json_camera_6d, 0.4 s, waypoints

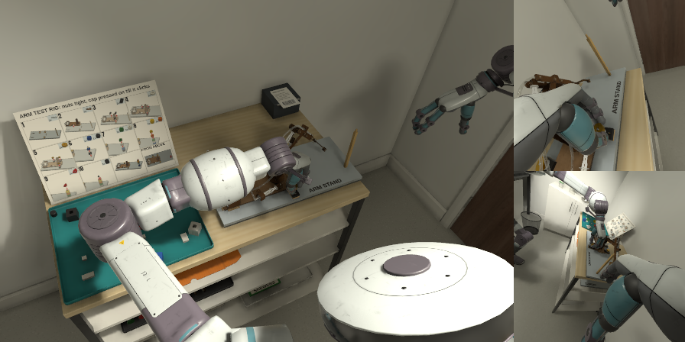R 575 -131 1208, -4 66 75, -100 -2 -4, 119, tips 21 -14 152, 30 130 154, 6 130 155. L 121 46 1246, -4 67 74, -51 62 -59, 16, tips 24 -40 152, 33 -75 153, 8 -78 153. Base. Camera 1015, 4 -67 -75
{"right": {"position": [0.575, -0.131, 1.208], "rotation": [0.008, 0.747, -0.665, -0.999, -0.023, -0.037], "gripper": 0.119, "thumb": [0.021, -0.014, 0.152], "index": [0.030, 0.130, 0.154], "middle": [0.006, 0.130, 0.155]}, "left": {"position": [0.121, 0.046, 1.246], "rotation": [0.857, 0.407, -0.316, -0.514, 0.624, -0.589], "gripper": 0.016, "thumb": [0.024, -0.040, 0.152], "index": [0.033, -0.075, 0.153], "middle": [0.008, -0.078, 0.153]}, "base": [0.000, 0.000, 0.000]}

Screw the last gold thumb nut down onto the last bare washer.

{"right": {"position": [0.575, -0.131, 1.209], "rotation": [0.008, 0.746, -0.665, -0.999, -0.023, -0.038], "gripper": 0.119, "thumb": [0.021, -0.014, 0.152], "index": [0.030, 0.130, 0.154], "middle": [0.006, 0.130, 0.155]}, "left": {"position": [0.123, 0.044, 1.246], "rotation": [0.423, 0.684, -0.594, -0.906, 0.295, -0.305], "gripper": 0.001, "thumb": [0.022, -0.056, 0.148], "index": [0.033, -0.071, 0.152], "middle": [0.009, -0.071, 0.151]}, "base": [0.000, 0.000, 0.000]}
